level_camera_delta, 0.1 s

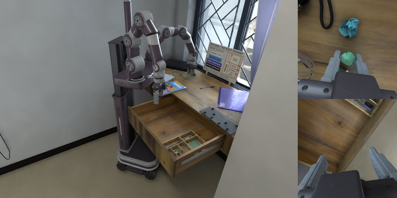R 60 631 1007, 1 100 -1, -33 0 -94, 94. L 417 780 1700, -1 100 0, 50 0 -86, 32. Base. Camera 1696, 0 54 84, 100 1 0

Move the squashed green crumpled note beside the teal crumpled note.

R500500501500500500500 L500521499500500499491 B500500500
